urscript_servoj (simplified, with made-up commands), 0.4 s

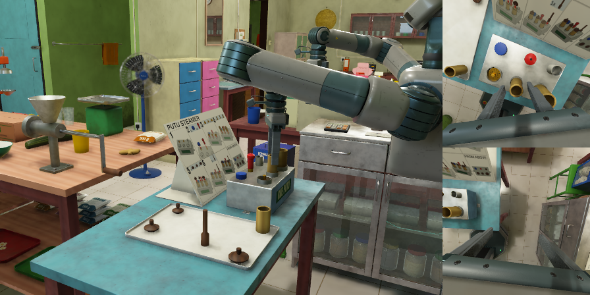R joints 124 60 -104 113 -68 98 -128, 505 -353 320, 0 0 -100, 0 -100 0, 128. L joints 107 23 -106 115 -80 75 -56, 504 49 159, 0 0 -100, 57 -82 0, 60. Torso joints 637. Base. Camera -25 1260 550, 50 -82 -26, -85 -53 2
right: servoj([2.1714, 1.0490, -1.8190, 1.9690, -1.1945, 1.7118, -2.2319])
right: rq_move(0)
left: servoj([1.8646, 0.3971, -1.8540, 2.0125, -1.3926, 1.3092, -0.9790])
left: rq_move(135)
set_torso([0.637])
set_base([0.000, 0.000, 0.0000])

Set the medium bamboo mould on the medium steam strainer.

right: servoj([2.1729, 1.0480, -1.8183, 1.9694, -1.1931, 1.7129, -2.2303])
left: servoj([1.9494, 0.4673, -1.8138, 2.0528, -1.2991, 1.3622, -1.0441])
set_base([0.000, 0.000, 0.0004])
